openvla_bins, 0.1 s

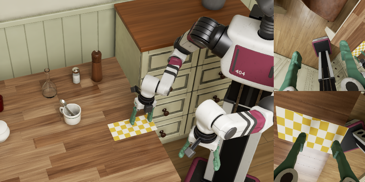R 18 125 1999, -17 74 66, 91 -13 38, 69. L 195 213 1426, -4 71 70, -91 -31 26, 100. Camera 1532, 5 -71 -70

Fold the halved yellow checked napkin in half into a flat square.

139 125 131 124 122 134 97 128 128 128 128 128 128 255
